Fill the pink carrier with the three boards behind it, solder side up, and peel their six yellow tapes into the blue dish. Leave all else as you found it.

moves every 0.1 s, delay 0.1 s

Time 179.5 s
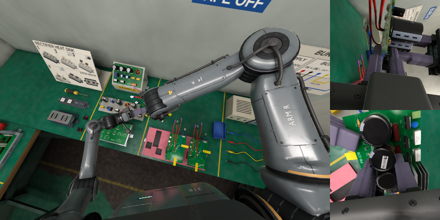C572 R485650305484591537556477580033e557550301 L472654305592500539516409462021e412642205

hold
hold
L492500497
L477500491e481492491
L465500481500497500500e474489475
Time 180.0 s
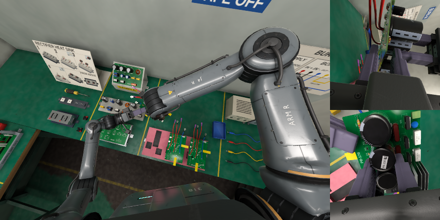C572 R485650306484591537556477580033e556550301 L471655304592500539515409462024e411642204

L460499470501493501500e483490454
R499498499499505503500 L468498461502487501500
R498498497497514508500 L482496457503482501500
R497498496495522512500e505504501 L491495456504478501500
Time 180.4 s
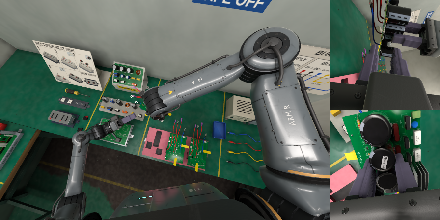C572 R485649306483591537559479578033e557550301 L455654292587500549521409463024e405638185

R495496495492531517500e510509502 L492495455504476502500
R493495495490537520500e512515503 L491495455503477503500
R493496494488540521500e514516502 L492496463502481502500
R493495494487540521500e512516502 L494498475502487502500
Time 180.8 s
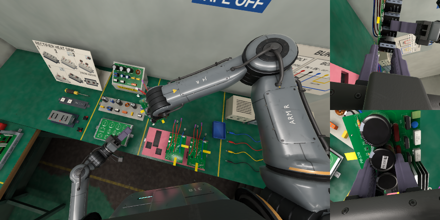C572 R482649303477591535589505545033e561556302 L451652272566500575536412468024e424630150

R493494495486540521500e513517502 L497499489501494501500
R493494495486540521500e513516501 L499499498
R493496494485539520500e512517501
R493496494483539520500e512517499 L502500503
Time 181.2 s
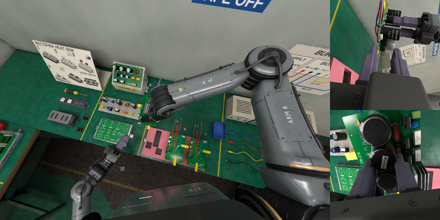C572 R479647301469589532591538482033e567563302 L450651265556500583541413472024e434624141

R493496494482538519500 L508500511
R494496495483534517500 L514500520
R495496496487526513500 L518500525
R497497498491518509500 L518500526
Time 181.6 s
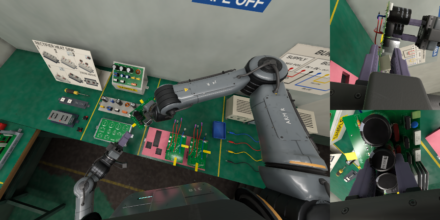C572 R476645298461587529551547428033e572570302 L453651270557500582541413472024e434627144

R498498498495510505500 L515500524
L512500519
L507500510
hold
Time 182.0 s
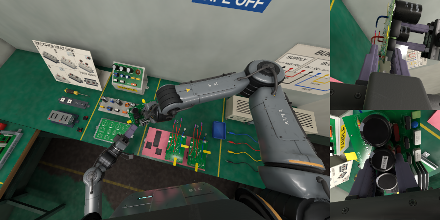C572 R475645297459587528534543416033e573573301 L460651280557500582541413472024e437633151

hold
R499498500
L501500501500500500476
hold
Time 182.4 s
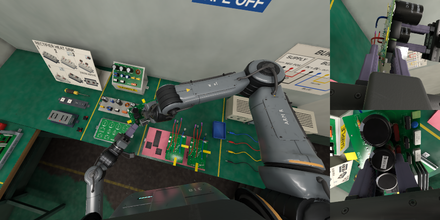C572 R475645297459587528534543417033e573573302 L460651281557500582541413472024e437633152

hold
hold
hold
hold
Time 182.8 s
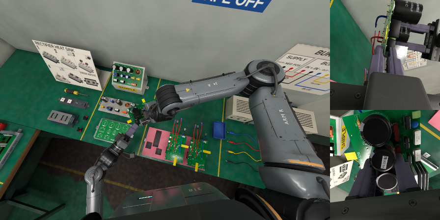C572 R475645297459587528534543417033e573573302 L460651281557500582541413472003e437633152

hold
hold
R499500499500500500522
hold
hold
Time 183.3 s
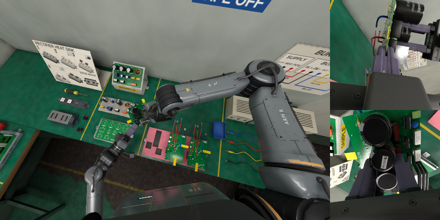C572 R475645297459587528534543417033e573573302 L460651281557500582541413472002e437633152

R500500500
hold
hold
R502497499
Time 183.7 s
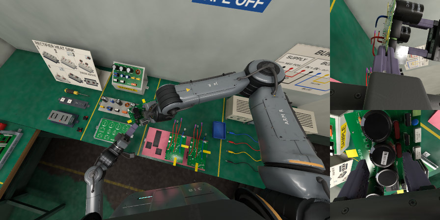C572 R475644297459587528534543417055e573573302 L460651281557502582542413473002e437633152

R509483494
R518471492501497499500
R533475496505486495500
R546488502510474491500e549480492 L500498497503500500500
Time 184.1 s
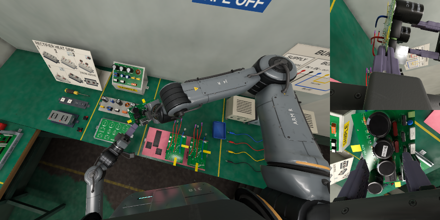C572 R481636295458587528539544419055e576569302 L460651281557501582542413473002e437633152

R552503508513466489500e557486485 L499498482511500506500e501497498
R551515512514461487500e558497479 L497498467519500512500e499482477
R550520514515459487500e555505475 L497498456525499518500e497485484
R549519515515459488500e552505472 L497496452530498522500e488471472
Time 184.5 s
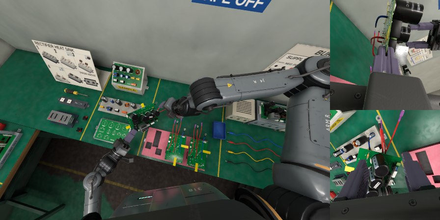C572 R503639299460589524580546461055e599563295 L459651271557493582553427457002e437630146

R550519515515459489500e547505470 L500494458532496525500e480471476
R548519515514460489500 L502493465531496527500e482477484
R549520515514460489500 L504495474530495528500e483485490
R549518516515458490500 L506498481530494530500e482487494
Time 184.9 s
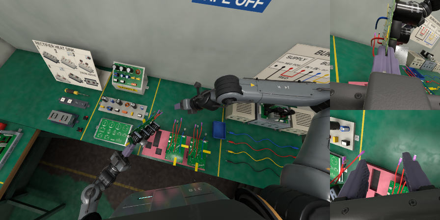C572 R525647306462590520591533524055e620566283 L460649253559480578575479438002e431618136

R550519515514457490500 L507502484529493533500e482490497
R551519515514457490500 L508508488528493536500
R548518515513459492500 L510513492528494537500
R538514512510468494500 L511518494527495538500
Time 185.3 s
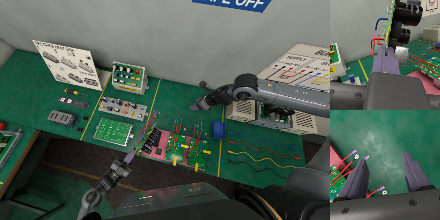C572 R547656312464592515560510579055e633566270 L463651247563481576574545450002e423613134

R526510508508478496500 L510522495527495539500
R512505504504489497500 L510524496527497539500
R503501501501497499500 L510528496525499537500
L508537497522500532500
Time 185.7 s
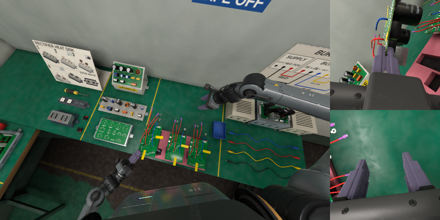C572 R557659315465593513536500593055e636567265 L468662245567492574532593481002e414612136

R500500500 L506543497517500524500
L504538499510500513500e501517515
L501526500
L500513500502500500500
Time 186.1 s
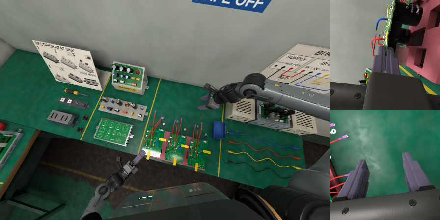C572 R557659315465593514536500593055e636567265 L470679244569498573502600500002e411617143

hold
hold
hold
L502502500502503499500
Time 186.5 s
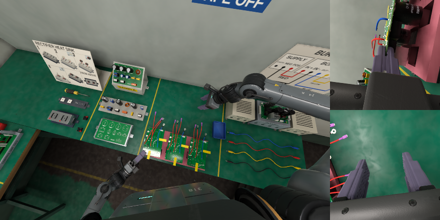C572 R557659315465593514536500593055e636567265 L470681244569499573501600501002e411619145

L502506500502505499500
L500508501
L500510500501501499500
L501510499
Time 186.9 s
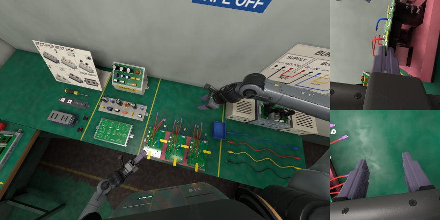C572 R556659315465593514536500593055e636567265 L470685244572498570501600502002e409621148

L501509500
L500505501
hold
hold
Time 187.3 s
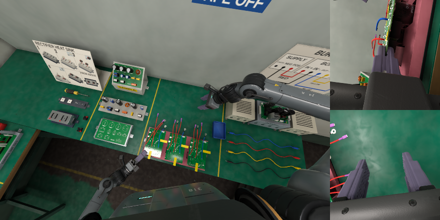C572 R557659315465593514536500593055e636567265 L470688243572498569501600501002e409623150

L500499500500500500522
hold
hold
hold
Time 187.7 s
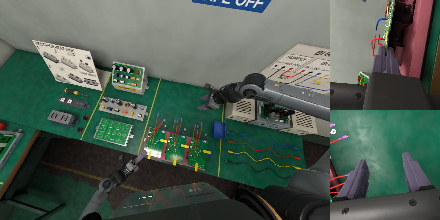C572 R557659315465593514536500593055e636567265 L470688243572499569501600501002e409623150

L500500500
hold
hold
hold
hold
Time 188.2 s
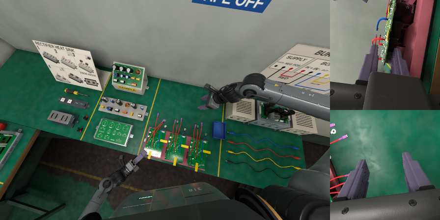C572 R557659315465593514536500593055e636567265 L470688243572498569501600501024e409623150

hold
B494503500
B484508500
B472514501
B462519502
